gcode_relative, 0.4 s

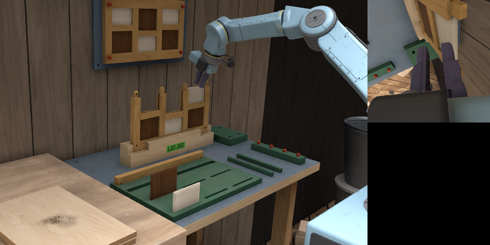R 782 -90 234, 38 -1 -92, 92 1 38, 15. Base. Camera -202 987 511, 67 -68 -28, -70 -71 5

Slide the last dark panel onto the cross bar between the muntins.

G91 G1 X-46.5 Y76.2 Z-27.8 A0.4 B3.4 C-0.1 S17.8
